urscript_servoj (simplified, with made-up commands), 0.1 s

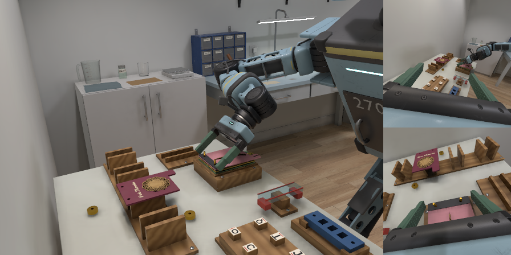R joints 101 51 -88 132 -162 81 86, 533 -194 69, 80 1 -60, 1 -100 0, 110. L joints 8 72 39 127 -41 45 -60, 433 292 285, 47 -87 -13, -88 -45 -17, 110. Torso joints 342. Base. Camera 890 516 451, -37 -86 -35, -91 42 -6
right: servoj([1.7623, 0.8980, -1.5351, 2.3117, -2.8234, 1.4213, 1.4952])
right: rq_move(1)
left: servoj([0.1348, 1.2599, 0.6774, 2.2114, -0.7165, 0.7800, -1.0437])
left: rq_move(0)
set_torso([0.342])
set_base([0.000, 0.000, 0.0000])

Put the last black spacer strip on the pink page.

right: rq_move(0)
